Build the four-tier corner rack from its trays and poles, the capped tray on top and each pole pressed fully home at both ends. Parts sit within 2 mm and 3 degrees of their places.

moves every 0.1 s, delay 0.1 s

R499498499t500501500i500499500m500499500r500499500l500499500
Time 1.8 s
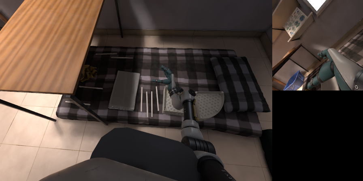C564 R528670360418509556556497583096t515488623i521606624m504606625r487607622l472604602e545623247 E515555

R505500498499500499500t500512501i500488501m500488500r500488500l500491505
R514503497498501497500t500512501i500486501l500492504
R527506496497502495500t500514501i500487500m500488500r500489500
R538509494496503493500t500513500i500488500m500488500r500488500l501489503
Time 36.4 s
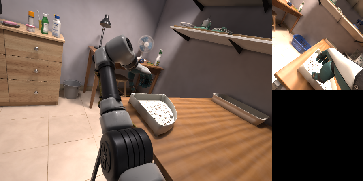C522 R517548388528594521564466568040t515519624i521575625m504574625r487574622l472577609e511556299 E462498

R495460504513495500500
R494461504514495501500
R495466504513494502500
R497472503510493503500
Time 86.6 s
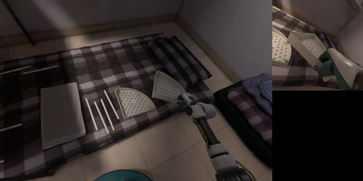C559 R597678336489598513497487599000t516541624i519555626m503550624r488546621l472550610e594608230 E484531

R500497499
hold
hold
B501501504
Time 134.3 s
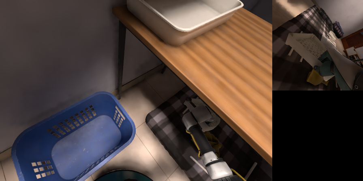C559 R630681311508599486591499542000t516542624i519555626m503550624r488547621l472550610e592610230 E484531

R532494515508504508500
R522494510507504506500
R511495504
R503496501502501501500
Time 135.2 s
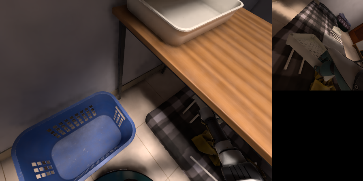C559 R642680317495600496593506537000t516542624i519555626m503550624r488547621l472550610e596605235 E484531

R499497499
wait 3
R500506499
R500515500
R498517499
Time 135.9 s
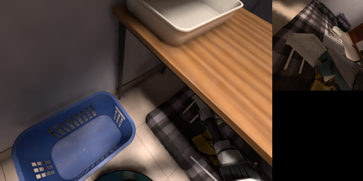C559 R642684317495600496593506537000t516542624i519555626m503550624r488547621l472550610e594606237 E484531

R497512498
R495505495
R492500494
R491497492
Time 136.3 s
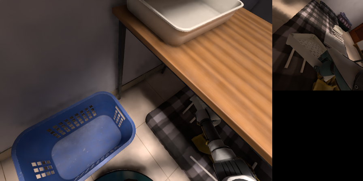C559 R640688316495600496593506537000t516542624i519555626m503550624r488547621l472550610e592608237 E484531

R490497491
R487497489
R483497486
R480497484
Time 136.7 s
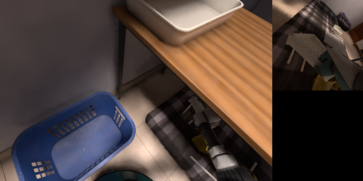C559 R635687311495600496593506537000t516542624i519555626m503550624r488547621l472550610e593609230 E484531

R478498483
R478498482
R478498482
R478497482
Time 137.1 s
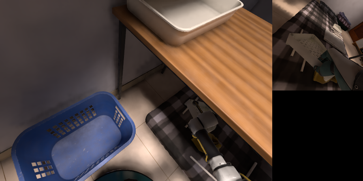C559 R626687305496600496593506537000t516542624i519555626m503550624r488547621l472550610e594610220 E484531

R478497483
R478498483
R478498482
R478498482
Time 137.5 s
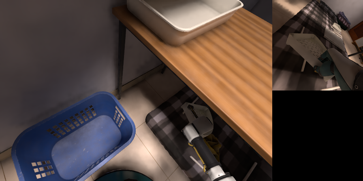C559 R616687298496600496593506537000t516542624i519555626m503550624r488547621l472550610e592611212 E484531

R478498483
R478498483
R478498482
R478498482
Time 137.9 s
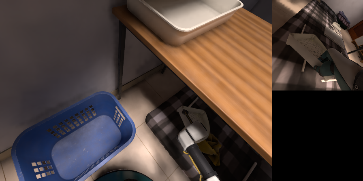C559 R607687291496600496593506537000t516542624i519555626m503550624r488547621l472550610e589613205 E484531

R479498483
R484498487
R488498491
R491498493
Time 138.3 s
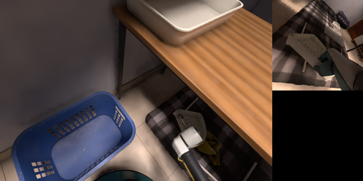C559 R600687285495600496593506537000t516542624i519555626m503550624r488547621l472550610e585614200 E484531

R493498494
R495498495
R495498496
R494497496
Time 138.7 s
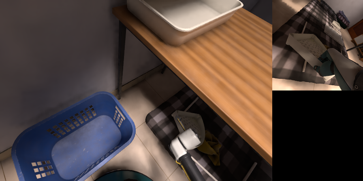C559 R598688283495600496593506537000t516542624i519555626m503550624r488547621l472550610e583615198 E484531

R494497496
R496495496
R497491497
R500483499
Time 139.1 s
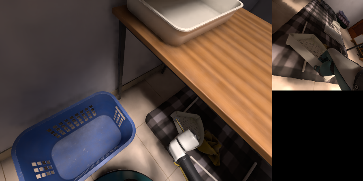C559 R596686282495600496593506537000t516542624i519555626m503550624r488547621l472550610e582615196 E484531

R502475501
R503470502
R501467502
R500468500
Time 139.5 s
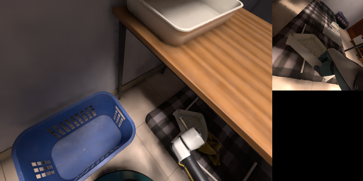C559 R597676283495600496593506537000t516542624i519555626m503550624r488547621l472550610e589611196 E484531

R500473500
R500484499
hold
R500497500
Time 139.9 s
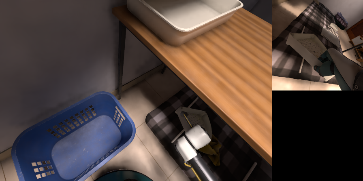C559 R597669283495600496593506537000t516542624i519555626m503550624r488547621l472550610e594608196 E484531

hold
R501498501501499499500
R505502505503499497500
R511506512506498495500
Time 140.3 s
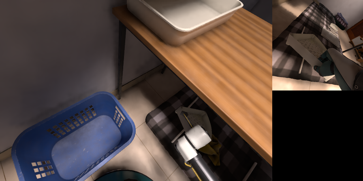C559 R598669284497600497592504538000t516542624i519555626m503550624r488547621l472550610e594608196 E484531

R518511520509496493500
R523514526510494490500
R526518532509492488500
R526520537507491486500
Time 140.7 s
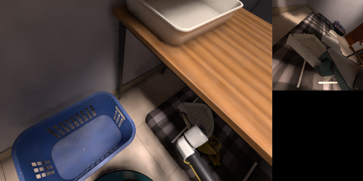C559 R607676294509599509589488545000t516542624i519555626m503550624r488546621l472550610e591611201 E484531

R524520541503493486500
R521518544499495488500
R522513547495498492500
R524507548491500498500
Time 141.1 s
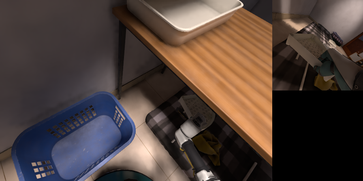C559 R618685312523597508582476552000t516542624i519555626m503550624r488547621l472550610e582617218 E484531

R529498544490502505500
R532492537491502511500
R530487526494501514500
R526485519498500514500
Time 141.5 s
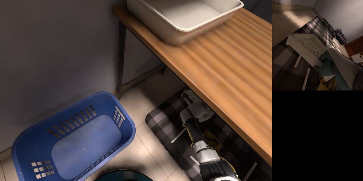C559 R630684327509599495585495552000t516542624i519555626m503550624r488547621l472550610e584611241 E484531

R520486512501500511500
R515488508502499508500
R508491504501499504500
hold
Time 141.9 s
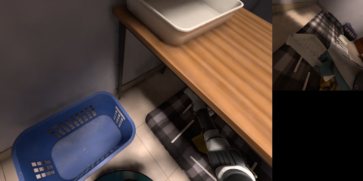C559 R636680331496600495584506553000t516542624i519555626m503550624r488547621l472550610e588606246 E484531

hold
hold
R499507499501500500500
R498516499
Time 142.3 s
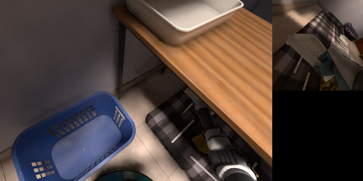C559 R636681331496600495584506553000t516542624i519555626m503550624r488547621l472550610e588606247 E484531

R497517498
R497511498501500500500
R495504495
R492500492
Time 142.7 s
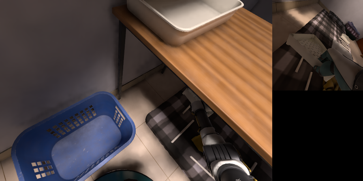C559 R634688330495600496584506553000t516542624i519555626m503550624r488546621l472550610e584607250 E484531

R491497490
R489497490
R486497487
R482497484
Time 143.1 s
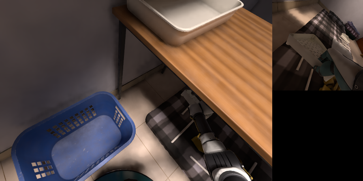C559 R630688326496600496584506553000t516542624i519555626m503550624r488546621l472550610e586610242 E484531

R480497481
R479497480
R478498480
R478498481
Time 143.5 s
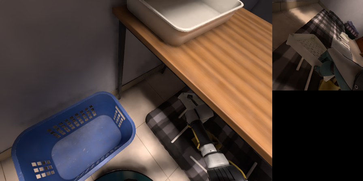C559 R621687318496600496584506553000t516542624i519555626m503550624r488546621l472550610e588612230 E484531

R478498481
R479497480
R479497480
R479498480
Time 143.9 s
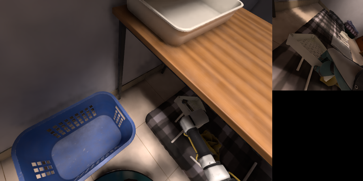C559 R612687311496600496584506553000t516542624i519555626m503550624r488546621l472550610e587614221 E484531

R478498480
R478498480
R478498481
R479498481
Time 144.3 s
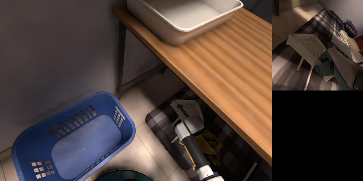C559 R603687303496600496584506553000t516542624i519555626m503550624r488546621l472550610e585616213 E484531

R479498481
R479498480
R479498481
R481498483
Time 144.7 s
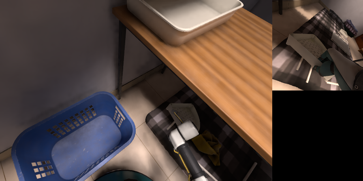C559 R595687295496600496584506553000t516542624i519555626m503550624r488546621l472550610e580617205 E484531

R486498487
R491498492
R494498494
R494498495
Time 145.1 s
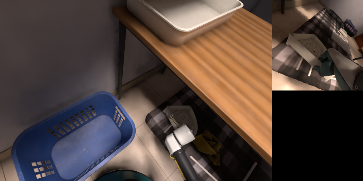C559 R590688291496600496584506553000t516542624i519555626m503550624r488546621l472550610e577618201 E484531

R495498495
R495498495
R494497495
R494496496
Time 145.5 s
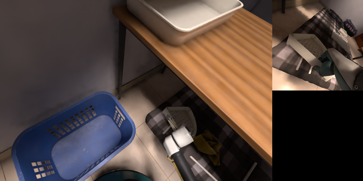C559 R588687289496600496584506553000t516542624i519555626m503550624r488546621l472550610e576618199 E484531

R497490497
R500483499
R502477501
R502477502
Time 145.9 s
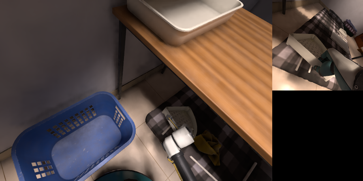C559 R587682289496600496584506553000t516542624i519555626m503550624r488546621l472550610e577617198 E484531

R502484502
hold
hold
hold
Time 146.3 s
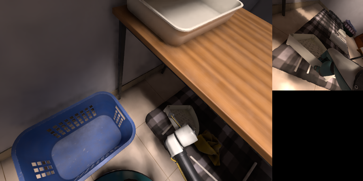C559 R588679289495600496584506553000t516542624i519555626m503550624r488546621l472550610e579617198 E484531

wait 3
R500498500
hold
hold
R500497500
hold
R504498498500499498500
R511500494499498495500
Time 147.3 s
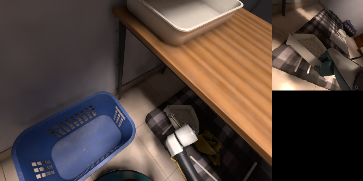C559 R589679289496600495584506554000t516542624i519555626m503550624r488546621l472550610e580616198 E484531

R519501490497496491500
R526501486496493488500
R529499485496491486500
R528497485496489485500
